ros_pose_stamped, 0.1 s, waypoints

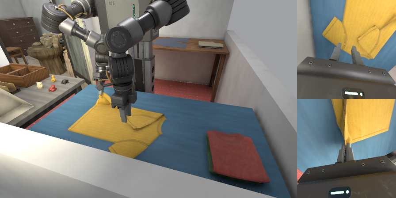R 402 -45 70, 36 1 -93, 93 4 36, 2. L 628 246 142, 0 0 -100, -100 -5 0, 32. Base. Camera 1040 496 527, -79 -29 -54, -34 94 -1
right_pose: {position: {x: 0.4021, y: -0.0454, z: 0.0700}, orientation: {x: 0.679, y: 0.711, z: 0.131, w: 0.127}}
right_gripper: {position: 0.0024}
left_pose: {position: {x: 0.6280, y: 0.2463, z: 0.1418}, orientation: {x: 0.723, y: -0.691, z: 0.001, w: 0.001}}
left_gripper: {position: 0.0322}
base: {forward: 0.0000, left: 0.0000, turn_left: 0.000}

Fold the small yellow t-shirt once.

right_pose: {position: {x: 0.4094, y: -0.0469, z: 0.0913}, orientation: {x: 0.689, y: 0.721, z: 0.051, w: 0.048}}
right_gripper: {position: 0.0021}
left_pose: {position: {x: 0.6282, y: 0.2464, z: 0.1420}, orientation: {x: 0.723, y: -0.691, z: 0.001, w: 0.001}}
